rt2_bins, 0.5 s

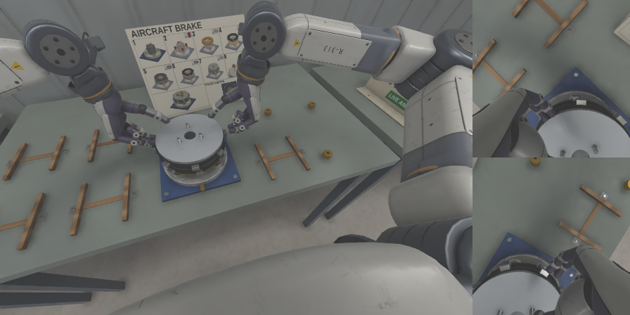R 479 -97 156, 11 75 -66, -6 -66 -75, 57, tips 15 11 125, 23 83 126, 6 84 125, -10 40 64, -21 39 58. L 502 74 149, -10 -75 -65, -9 -64 76, 62, tips 15 -4 124, 22 -81 125, 6 -82 125, -10 -40 66, -21 -39 60. Base. Head -17 53. Camera 122 -21 474, 58 -18 -80, -30 -95 0

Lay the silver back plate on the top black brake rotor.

0 151 94 117 101 93 186 120 128 128 128 128 128 128 128 127 128 128 128 130 128 128 129 128 145 136 128 128 128 74 128 128 128 129 117 128 128 122 128 128 128 128 128 128 128 128 128 128 128 128
